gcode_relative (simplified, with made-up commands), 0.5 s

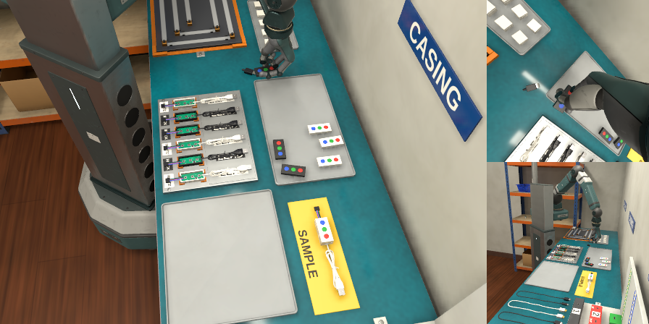R 84 -452 75, -36 47 -80, 48 -64 -60, 0, tips 43 61 111, 21 42 63, 5 46 118. Base. Camera -648 -806 846, 49 28 -82, 48 -88 -1

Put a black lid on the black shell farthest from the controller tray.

G91 G1 X-56.3 Y101.4 Z-1.3 A0.1 B0.0 C1.7 S0.0
